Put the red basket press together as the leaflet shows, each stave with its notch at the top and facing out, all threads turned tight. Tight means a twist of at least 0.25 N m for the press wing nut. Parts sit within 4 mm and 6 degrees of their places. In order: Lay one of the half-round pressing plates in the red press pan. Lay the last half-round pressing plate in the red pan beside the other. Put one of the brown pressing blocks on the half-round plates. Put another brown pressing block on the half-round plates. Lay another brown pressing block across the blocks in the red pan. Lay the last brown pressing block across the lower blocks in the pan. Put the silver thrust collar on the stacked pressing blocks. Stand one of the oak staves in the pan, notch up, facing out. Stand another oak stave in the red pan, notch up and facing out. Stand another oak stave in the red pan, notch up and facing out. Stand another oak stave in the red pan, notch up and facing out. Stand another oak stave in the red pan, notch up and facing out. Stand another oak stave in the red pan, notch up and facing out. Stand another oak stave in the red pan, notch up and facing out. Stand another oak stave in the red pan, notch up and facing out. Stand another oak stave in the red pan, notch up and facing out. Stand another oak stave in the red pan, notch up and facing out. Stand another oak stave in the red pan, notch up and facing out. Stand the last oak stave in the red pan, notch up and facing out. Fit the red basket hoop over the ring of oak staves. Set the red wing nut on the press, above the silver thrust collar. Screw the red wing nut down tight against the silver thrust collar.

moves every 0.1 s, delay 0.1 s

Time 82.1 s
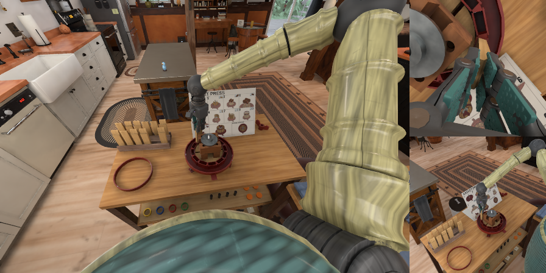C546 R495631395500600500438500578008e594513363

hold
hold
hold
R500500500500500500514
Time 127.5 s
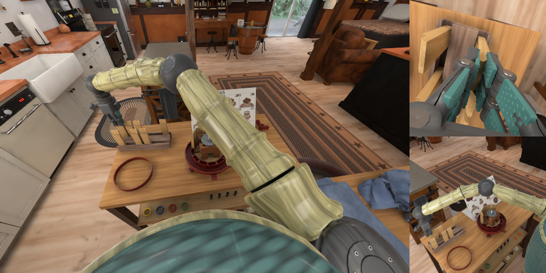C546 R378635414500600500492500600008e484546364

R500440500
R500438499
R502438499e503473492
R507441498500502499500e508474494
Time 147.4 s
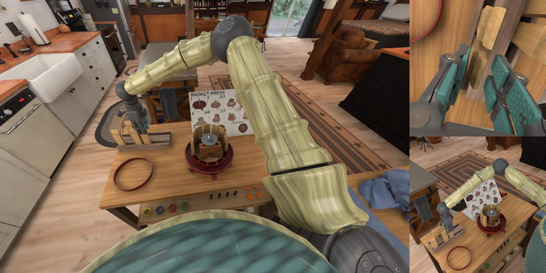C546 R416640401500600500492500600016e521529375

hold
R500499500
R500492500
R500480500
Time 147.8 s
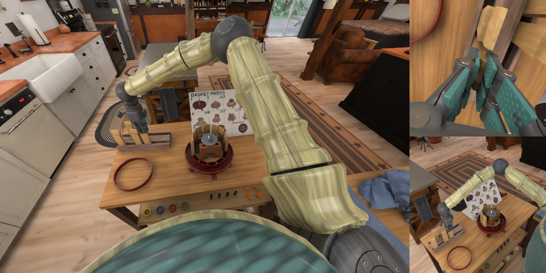C546 R417639401500600500492500600008e521529374

R500462499
R504450497500502500500e513476492
R520458487500508500500
R538474476499516500500
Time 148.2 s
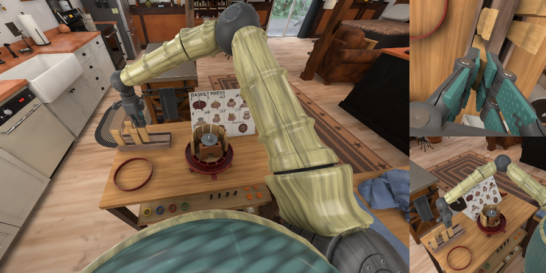C546 R418623400499600501495499600008e528518371

R550487470499520500500
R554495467499522499500e543468486
R555499466499523499500e543471485
R555499466499523499500e540470481
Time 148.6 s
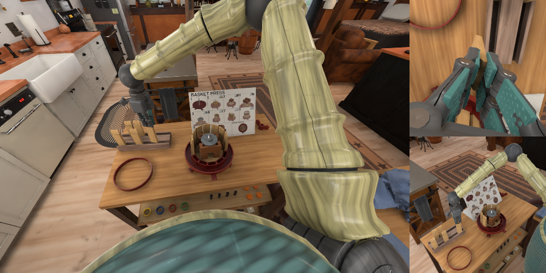C546 R439618386499600501525500597008e546503364

R556499466499523499500e539470479
R556499465500523499500e538472477
R556499467500523499500
R557500469499524499500
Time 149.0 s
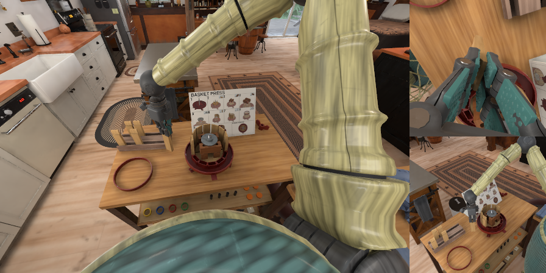C546 R463618371499600501556499583008e563490354

R556502474499522499500e537481475
R552505482499517499500
R539506494499510499500
R524506503
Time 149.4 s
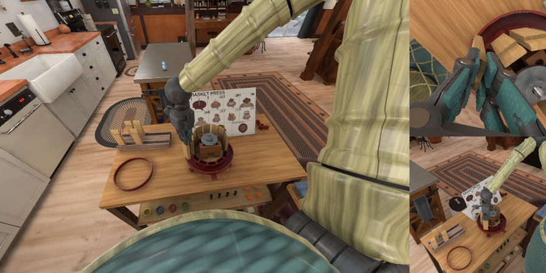C546 R487619362499600501578500563008e577484345

R511504504
R503502501
hold
hold
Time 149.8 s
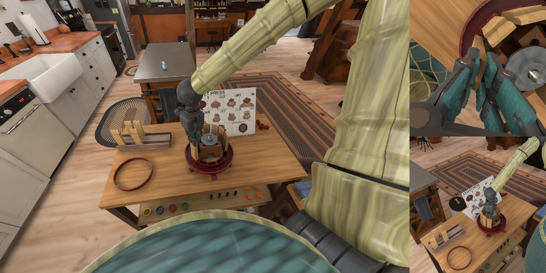C546 R490620363500600500578500562008e579484345

hold
R501501501
R503502503500501500500
R503502503
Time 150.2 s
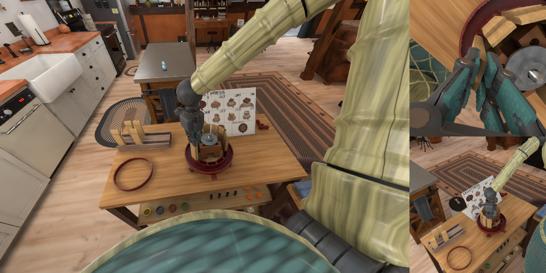C546 R491621363500600500578500562008e579485345

R502503502
R501504501
R500505500e501504504
R499505500e501504505
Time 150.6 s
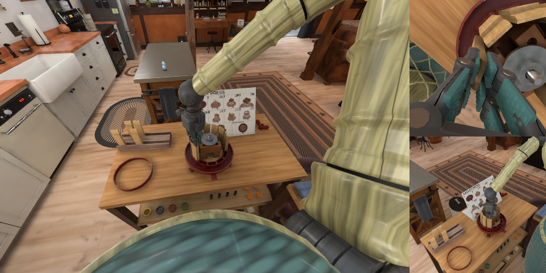C546 R491622364500600500579500562008e579486346

R500505500e499503504
R500505499e498501502
R500506499e497501502
R500505500e497501502
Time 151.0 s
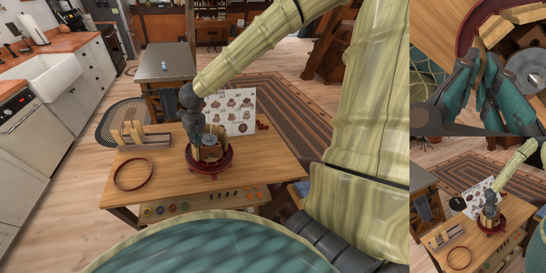C546 R491625364500600500579500562008e578487347

R500505500e497501502
R499505500e497501502
R499505500e497501502
R499505500e497501503
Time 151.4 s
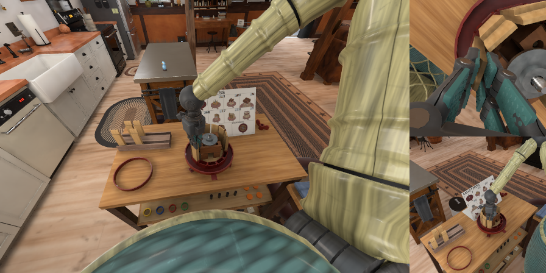C546 R491627364500600500579500562008e577487348

R500506499500500501500e497501503
R500506499e497501502
R499505500e497502502
R499505500e497503503
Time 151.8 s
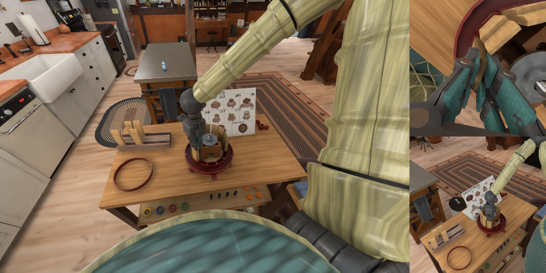C546 R491630364500600500579500562008e575488349

R499505500e497503503
R500500500500500500500
hold
hold
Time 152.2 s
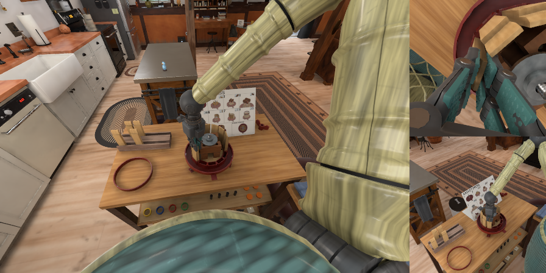C546 R491631364500600500579500562008e575488350

hold
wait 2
R499500499500500500514
hold
hold
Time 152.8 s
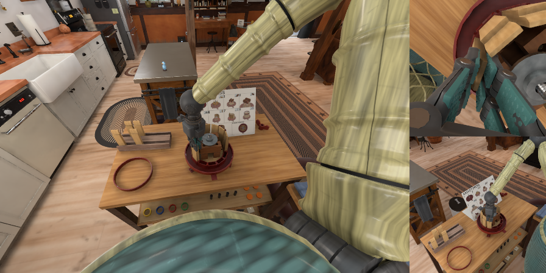C546 R491631364500600500579500562020e575488350

R500500500
R500499500
R500492500
R499484500
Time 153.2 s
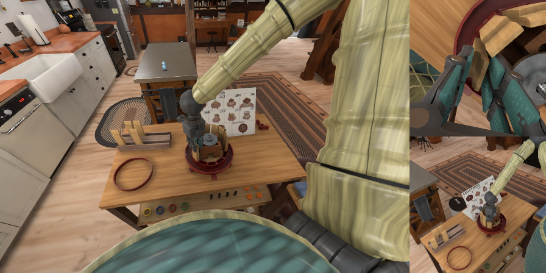C546 R491630364500600500579500562022e575487349

R493471502
R484460506500499500508e510493490
R469463512500489500500e500502502
R456475517500478500500
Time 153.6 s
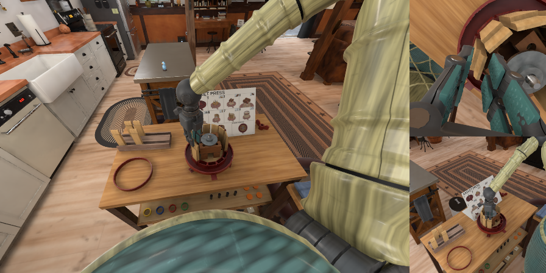C546 R484615367500600501574500567030e578485347

R447490522500474500500
R443499523500474500500e462521528
R443503522500475500500e460525528
R444503522500476501500e459525525
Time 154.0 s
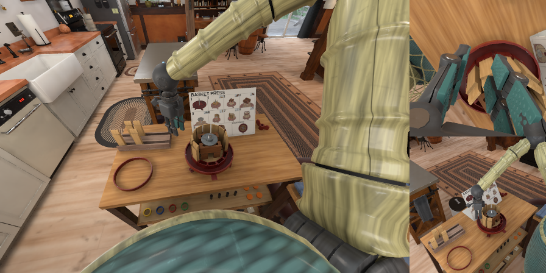C546 R464612375500600500548500588030e563494357

R443504522500476501500e458526522
R442505522500476501500e456527520
R443508521500476501500e456529519
R444511522501476501500e455531517
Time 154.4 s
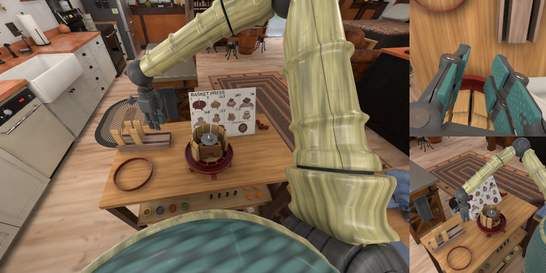C546 R440614385500600499514501599030e544505366

R446515522501483501500e453531513
R446518521501492501500e451530509
R449520519501497501500
R454522517
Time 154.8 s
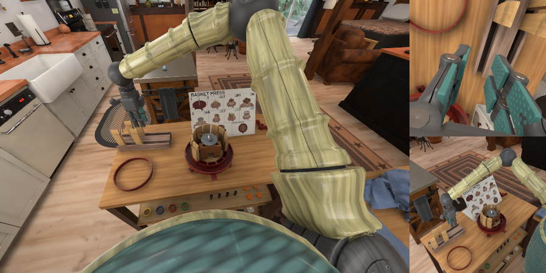C546 R417620395500600499493501600030e523519370

R467518513
R479512508
R490506504
hold
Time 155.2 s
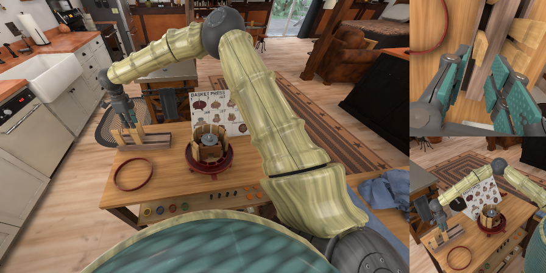C546 R404627400499600499493501600030e512525370

hold
hold
R500509500
R500518500e498512504
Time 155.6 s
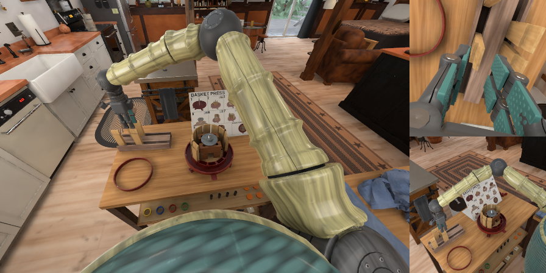C546 R404627400499600500493500600030e512526371

R500526500
R500527501
R500521500
R500513499500500500470
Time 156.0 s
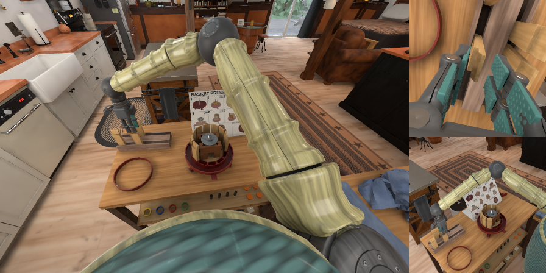C546 R404638400499600500493500600030e510531372

hold
R501501500
hold
R500498500
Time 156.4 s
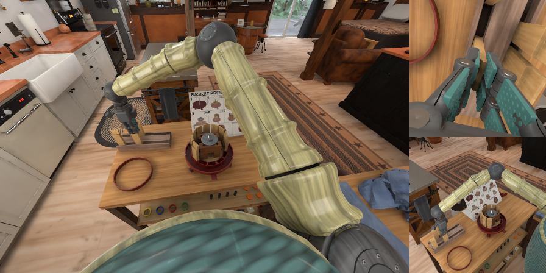C546 R404640400499600500493500600008e510532372

R500491500
R500480500e504492499
R501462499e508483496
R505450497e513474493
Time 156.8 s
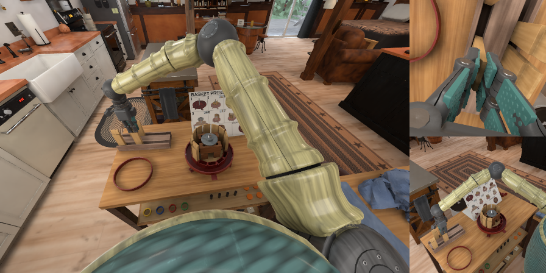C546 R404634400499600500493500600008e512528371

R521457485500503500500e526467493
R539475473500506499500e538465494
R551489467499507499500e545468494
R555496464499508499500e547471493
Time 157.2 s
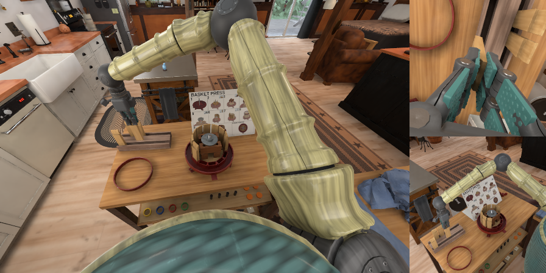C546 R418619390499600501500499600008e527513368

R555499463499508499500
R555499463499508499500
R555499463499508499500e544476488
R556499463499508499500e544479487
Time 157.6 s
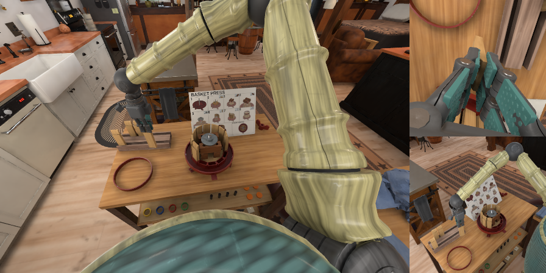C546 R442618374499600501512499599008e546501363

R556500463499508499500e543480485
R555500464499508499500e542481483
R553499464499508499500e541482482
R554499465499508499500e542484480
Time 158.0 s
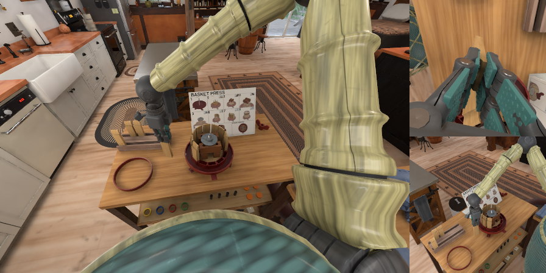C546 R466618358499600501524500597008e565492355

R556500470499508499500e544487479
R557501477499509499500e548492480
R556504494499507499500e551501485
R552507510499504499500e551510489
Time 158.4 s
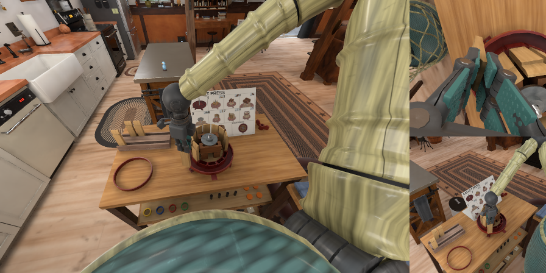C546 R487618349499600500534500594008e586489347

R536507518500502499500e536512495
R518505518
R505502511
hold
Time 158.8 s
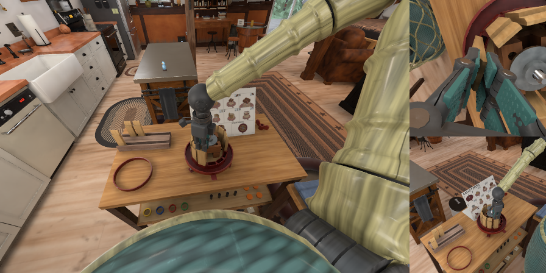C546 R500620355499600500537501593008e597493345

R499500500
hold
hold
hold
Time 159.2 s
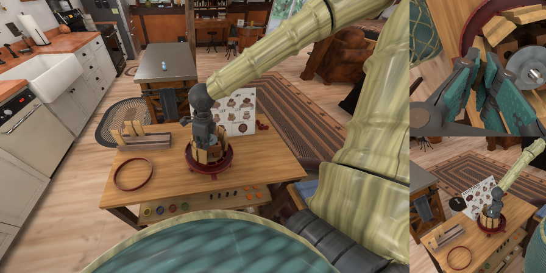C546 R500621356500600500537500593008e597493345

R500500500
R500501503499500500500
R500502505
R500503504
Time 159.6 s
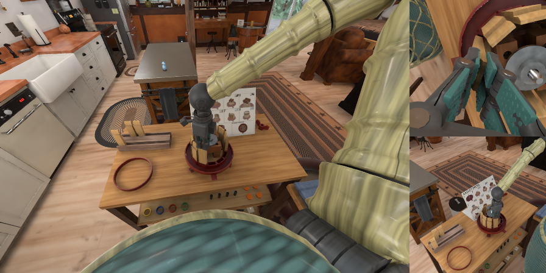C546 R500621357500600499537501593008e597493346

R500504502
R500504500
R499505500
R499505500
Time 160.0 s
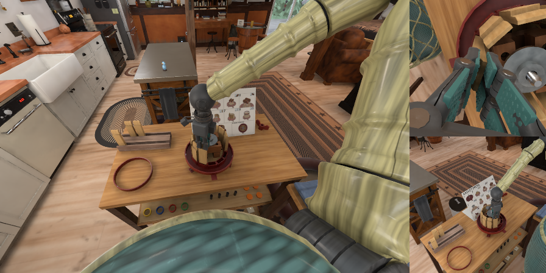C546 R500623357500600499537501593008e596494347

R500505500
R500505499
R500505499
R500505500
